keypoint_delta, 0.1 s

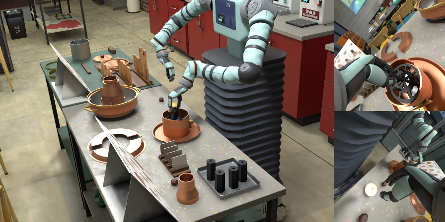R -39 787 2020, 0 100 -1, 38 -1 -92, 27, tips 13 20 104, 18 59 106, 4 59 105. L -18 809 1687, -2 100 -1, 87 3 49, 8, tips 12 -29 105, 18 -52 106, 4 -47 105. Base. Camera 1687, -3 44 90, 100 7 0

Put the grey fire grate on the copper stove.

R500500500498500504501500496t500500500i500500500m500500500 L500487500506501503495501498t500505500i500496500m500493500 B500500500
